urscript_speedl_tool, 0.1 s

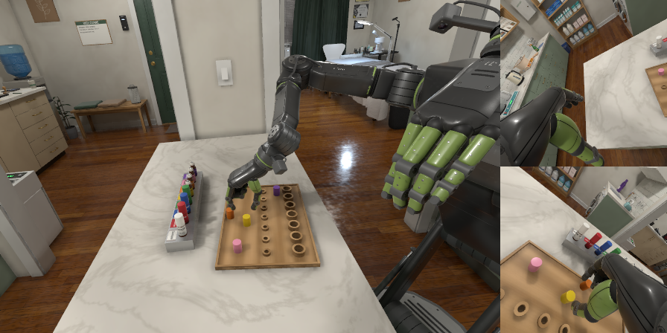R -47 438 582, -5 100 0, -100 -5 0, 26, tips 15 19 124, 15 75 125, 7 44 74, -10 41 65, -22 39 60. L 206 176 269, 0 100 0, 91 0 41, 96, tips 15 12 123, 21 -106 124, 4 -106 125, -13 -107 122, -28 -104 102. Base. Camera 511, -3 48 88, 100 6 0

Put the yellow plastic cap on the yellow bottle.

speedl(in_tool([0.011, -0.022, 0.028, 0.00, 0.00, 0.00]), a=5) # right
rq_move(186) # right
set_thumb([0.000, 0.000, 0.000]) # right
set_index([0.000, 0.000, 0.000]) # right
set_middle([0.000, 0.000, 0.000]) # right
set_ring([0.000, 0.000, 0.000]) # right
set_little([0.000, 0.000, 0.000]) # right
speedl(in_tool([0.000, 0.000, 0.000, 0.00, 0.00, 0.00]), a=5) # left
rq_move(0) # left
set_thumb([0.000, 0.000, 0.000]) # left
set_index([0.000, 0.000, 0.000]) # left
set_middle([0.000, 0.000, 0.000]) # left
set_ring([0.000, 0.000, 0.000]) # left
set_little([0.000, 0.000, 0.000]) # left
set_base([0.000, 0.000, 0.00])
